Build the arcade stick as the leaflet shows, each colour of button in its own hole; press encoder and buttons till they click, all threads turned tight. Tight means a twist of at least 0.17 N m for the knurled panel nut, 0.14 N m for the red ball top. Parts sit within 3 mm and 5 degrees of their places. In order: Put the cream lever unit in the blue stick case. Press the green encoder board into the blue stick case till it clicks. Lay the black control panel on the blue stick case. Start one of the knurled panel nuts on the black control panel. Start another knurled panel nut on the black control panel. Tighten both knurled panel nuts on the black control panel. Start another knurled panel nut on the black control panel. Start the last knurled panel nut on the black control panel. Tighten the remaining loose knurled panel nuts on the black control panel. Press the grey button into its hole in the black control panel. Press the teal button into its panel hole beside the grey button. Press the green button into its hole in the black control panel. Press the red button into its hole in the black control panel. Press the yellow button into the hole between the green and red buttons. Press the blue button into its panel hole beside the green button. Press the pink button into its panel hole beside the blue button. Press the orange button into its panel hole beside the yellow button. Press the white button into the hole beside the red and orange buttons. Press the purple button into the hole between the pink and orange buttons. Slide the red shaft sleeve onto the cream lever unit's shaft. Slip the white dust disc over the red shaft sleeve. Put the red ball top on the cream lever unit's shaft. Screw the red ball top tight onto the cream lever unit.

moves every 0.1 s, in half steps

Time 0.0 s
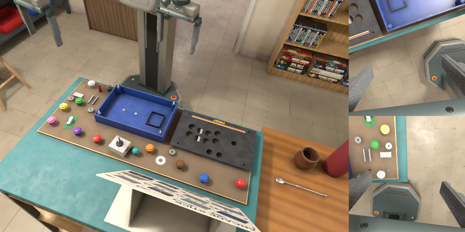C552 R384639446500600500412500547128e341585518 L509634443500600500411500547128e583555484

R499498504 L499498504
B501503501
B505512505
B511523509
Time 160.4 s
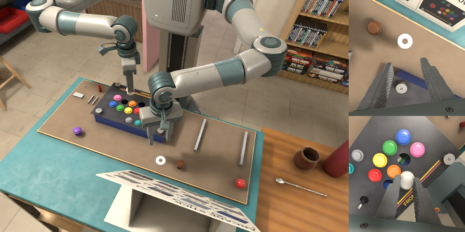C552 R467675421500600501468499595023e390618452 L500682362500600500405500469052e577605397

R577518461498434500500 L575504384
R547526476498460500500 L562502406
R523530489 L543500430
R506524499498492500500 L524498458
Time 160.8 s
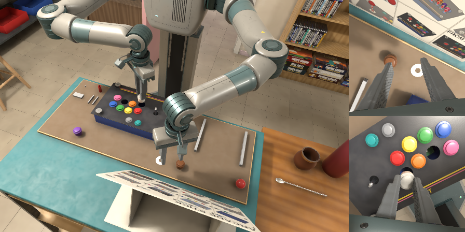C552 R477678416500600500443500582023e399620447 L510683346500600501405500469052e578607397

hold
hold
hold
R500498502
hold
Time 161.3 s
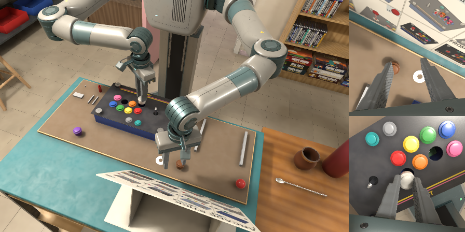C552 R478681415500600500441500581023e399621447 L512683342500600500405500469052e578607397

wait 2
L497496505
R497498503 L495496505
hold
R495498503
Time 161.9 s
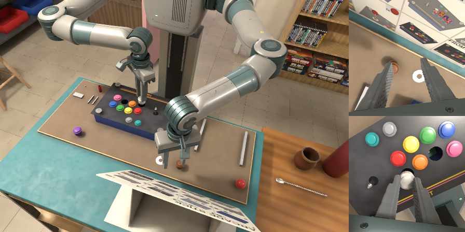C552 R478681415500600500441500581023e399621447 L512683342500600499405500469052e578607397

R497498503
L499498504
hold
hold
R500506502
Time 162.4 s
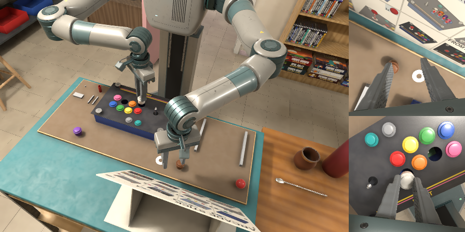C552 R477681416500600500441500581023e399621447 L512683343500600499405500469052e577607397

R500514502
R500522502
R500522502
R499526504
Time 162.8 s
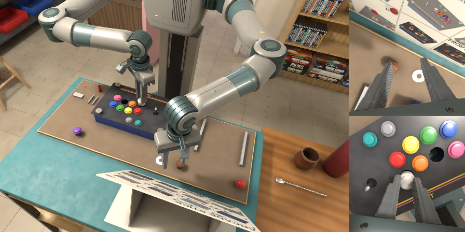C552 R477684415500600500441500581023e399622447 L512683343500600499405500469052e577607397

R497528503
R497530503
R498530501
R500528502
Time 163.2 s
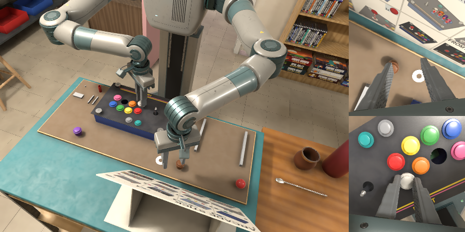C552 R477688416500600500441500581023e399625448 L512683343500600499405500469052e577607397

R500524502
hold
hold
R499508504
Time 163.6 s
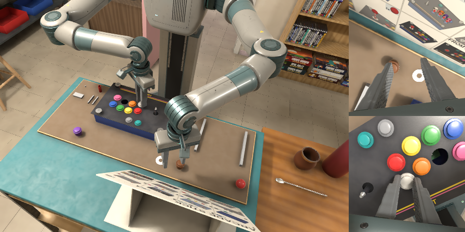C552 R477689415500600499441500581023e399626448 L512683343500600499405500469052e577607397

R499502504
R499496504
R499492504
R499490504
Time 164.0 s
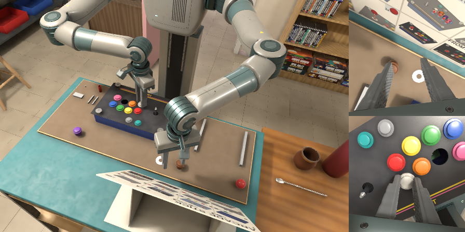C552 R477689415500600500441500581023e399626448 L512683342500600500405500469052e577607397

hold
hold
R499494504500500500510
R499496504500500500507
R499490504
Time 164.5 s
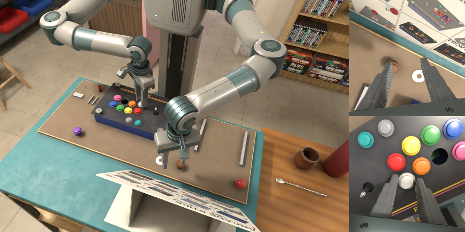C552 R477689415500600499441500581030e399626448 L512683343500600499405500469052e578607397

R500484502
R496472499
R487462495500500500508
R463462483
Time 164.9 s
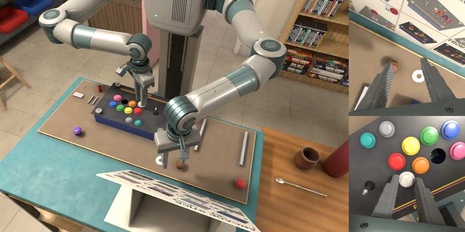C552 R477686415500600500441500581032e399624448 L512683342500600499405500469052e577607397

R434468468500502500500
R405478451500506500500
R385488440
R372496433500506500500
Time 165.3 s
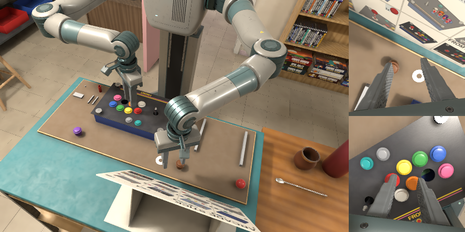C552 R464682408500600500443500582038e391621452 L512683343500600499405500469052e577607397

R368502432500506500500
R367506429500508500500
R367508429
R367510429500508502500
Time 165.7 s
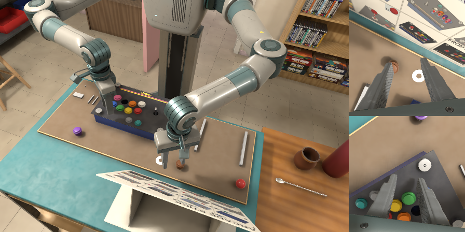C552 R446682398500600501445500584038e383620457 L512683343500600499405500469052e578607397

R368514432
R376524435498506501500
R387532440498506501500
R414538455
